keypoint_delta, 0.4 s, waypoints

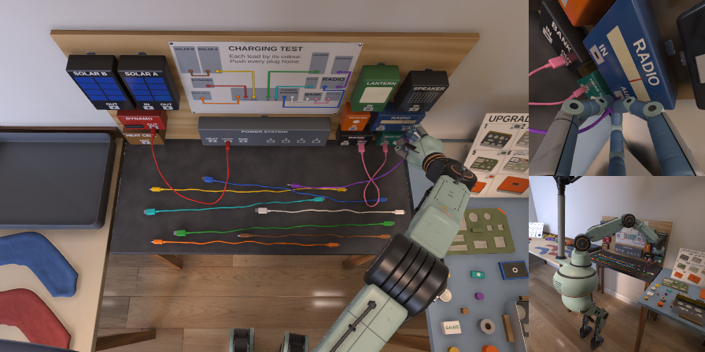R 419 940 481, -8 59 80, 84 -39 37, 3, tips 0 -13 145, 2 1 140, -11 6 144. Base. Camera 1877, 1 94 35, 100 -1 0

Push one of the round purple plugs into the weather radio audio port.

R497501510507499502500502498t500516491i492495494m519484485
